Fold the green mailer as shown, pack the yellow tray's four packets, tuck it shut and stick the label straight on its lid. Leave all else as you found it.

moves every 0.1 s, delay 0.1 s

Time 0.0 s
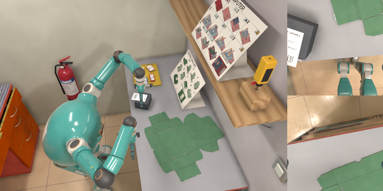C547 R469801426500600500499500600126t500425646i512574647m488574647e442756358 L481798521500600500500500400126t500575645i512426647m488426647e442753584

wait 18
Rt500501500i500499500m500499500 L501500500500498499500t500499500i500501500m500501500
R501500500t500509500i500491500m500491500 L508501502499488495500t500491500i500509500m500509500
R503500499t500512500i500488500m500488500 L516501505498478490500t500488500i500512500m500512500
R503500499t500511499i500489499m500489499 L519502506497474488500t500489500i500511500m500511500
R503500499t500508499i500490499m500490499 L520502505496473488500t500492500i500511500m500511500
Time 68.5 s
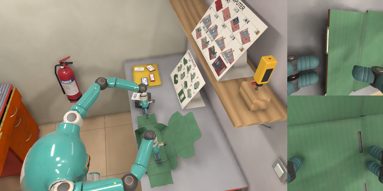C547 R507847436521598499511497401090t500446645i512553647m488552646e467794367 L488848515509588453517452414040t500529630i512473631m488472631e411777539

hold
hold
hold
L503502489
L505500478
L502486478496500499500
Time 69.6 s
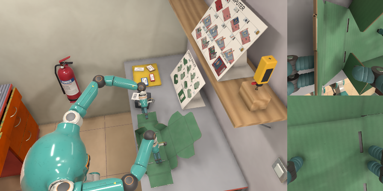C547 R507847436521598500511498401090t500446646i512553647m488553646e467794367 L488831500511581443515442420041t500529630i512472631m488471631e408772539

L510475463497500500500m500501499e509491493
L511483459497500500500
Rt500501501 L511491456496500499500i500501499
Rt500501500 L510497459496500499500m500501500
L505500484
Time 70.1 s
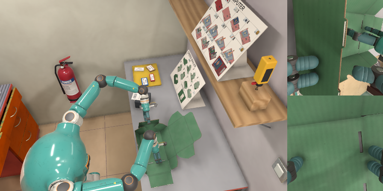C547 R507847436521598500511498401090t500446646i512553647m488553647e467794367 L492820478512578438515437424040t500530630i512472630m488472630e413768535

L499501512500500500500
L495504533503500501500
L492508543504500501500i500500501m500500501
L492513545503500501500e487501507
L492516542
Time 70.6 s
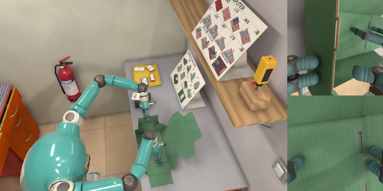C547 R507847436521598500511497401090t500446645i512553647m488553647e467794367 L490822490511580441515440422040t500530630i512472630m488472631e411769537

L496511525
hold
hold
hold
hold
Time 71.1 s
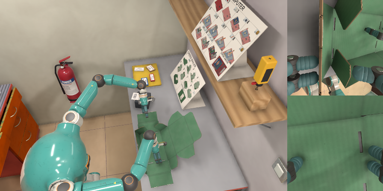C547 R507847436521598499511497401090t500446645i512553647m488553647e467794367 L488825498511580441515440421040t500530630i512472631m488472631e408770539

R500506500t500505501i500496500m500490501 L499489507502500501500t500503500i500496500m500496500
R500500500t500512496i500488496m500486496 L496476514504500501500t500507506i500487511m500488511
R500493500m500488496 L494469517505500501500t500514514i500484514m500485514
R500487497t500508495i500487489m500488489 L494469513506500501500t500522514i500481512m500481512
R500483485t500506494i500487487m500489487 L496466494513500502500
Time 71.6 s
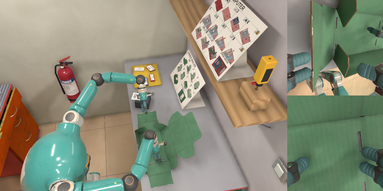C547 R507845436521598500511498401066t500457642i512541643m488540643e467794367 L486815504510584446516446418066t500541640i512457643m488458643e406767539

R500483471t500511489i500489489m500490489 L499466473521499503500i500492502m500492502
R500483464t500511494i500500502m500501502 L507480458526498500500i500497501e518473480
R500484464501500500500t500510497i500498502m500498502 L513497451527496496500
R498488469504499502500t500496501i500498498m500498498 L515505450526495494500
R496491473507498505500t500496497i500499495m500499495 L515508452523496494500
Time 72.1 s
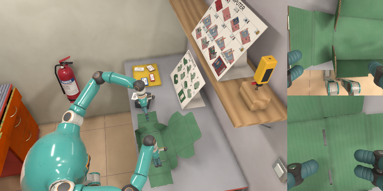C547 R506836420521598502511500401042t500471633i512531635m488531635e468790351 L489805487514598486520484403090t500554645i512447647m488448646e412755531

R494495476512497507500t500499496i500500497m500500497 L515517453515498496500
R493499478515497508500t500503497i500499499m500499499 L514527456505499498500e530498470
R492501479516497509500t500503499 L514535462
R492500481517496509500t500504498i500494498m500494498 L513538470
R492501480517496509500t500501500i500499500m500499500 L510547482500500500500
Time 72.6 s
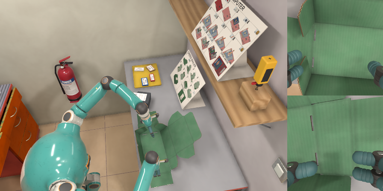C547 R502834408507596528515527405041t500470630i512528631m488529631e465794329 L496818464520598505522500402090t500554645i512447647m488448646e429751513

R492501480516496509500 L508551493
R492501480517496509500 L507555498e514522494
R493501482516496509500m500501500 L507551498
R496501489510498506500i500501500 L504531498
R499500496 L502510500
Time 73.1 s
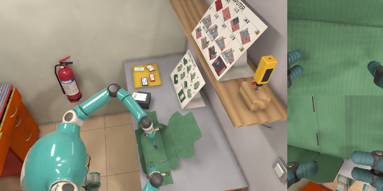C547 R497834398490582556515557419040t500471630i512527631m488528631e456802311 L500845460520598505522501402090t500554645i512447647m488448646e438763507

hold
hold
hold
hold
L499500500
R500501501 L498499499
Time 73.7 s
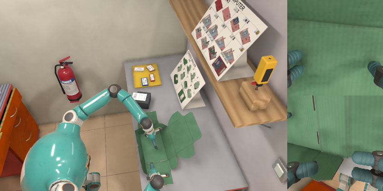C547 R497834398490582557515558420040t500471630i512528631m488528631e455803310 L501846460520598505522500402090t500554645i512447647m488448646e439764507

hold
R500501500
hold
hold
L501509499
L501517497501500500500
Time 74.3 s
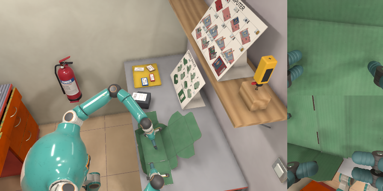C547 R497834398490582557515558420040t500471630i512528631m488528631e455803310 L500846459520598505522500402090t500554645i512447647m488448646e439764507

L501513497
hold
hold
R476507501511504502500 Lm500504502
R453513504521507503500 L500509501
